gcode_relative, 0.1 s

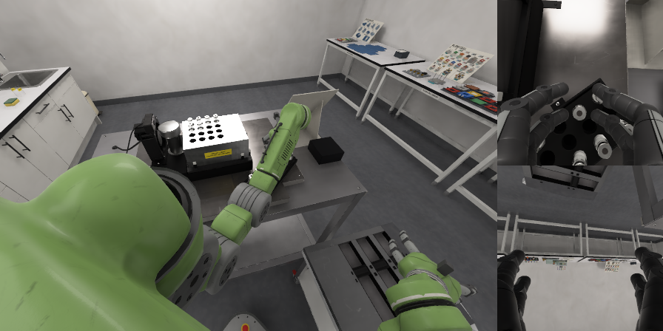R 500 -170 1177, 79 -22 -58, 28 96 0, 126, tips 18 -74 147, 18 74 147, -18 74 147, -18 -74 147. L 649 406 1136, 26 43 -87, 85 -52 -1, 27, tips 18 22 147, 18 -22 146, -18 -22 146, -18 22 146. Base. Head 42 46. Camera 94 54 1683, 51 46 -72, 67 -74 0

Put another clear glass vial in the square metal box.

T1 G91 G1 X-0.2 Y0.3 Z0.2
T2 G91 G1 X0.4 Y0.3 Z-5.5
